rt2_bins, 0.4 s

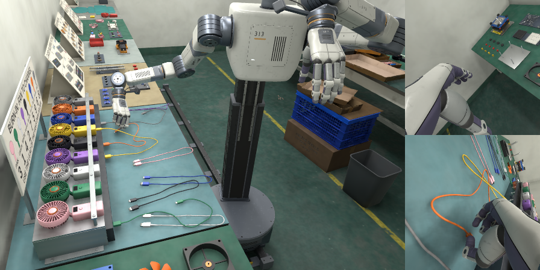R 37 -624 20, 21 -31 -93, 83 55 0, 9, tips 18 30 107, 18 64 108, 6 44 74, -10 40 66, -22 39 59. L 607 -15 498, 0 0 -100, -100 0 0, 96, tips 15 12 123, 21 -106 124, 4 -106 125, -13 -107 122, -28 -104 102. Base. Camera 1285 -321 791, -84 6 -54, 4 100 5

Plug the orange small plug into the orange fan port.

0 129 127 117 128 128 127 231 128 128 128 128 128 128 128 128 128 128 128 128 128 128 128 128 128 128 128 128 128 0 128 128 128 128 128 128 128 128 128 128 128 128 128 128 128 128 128 128
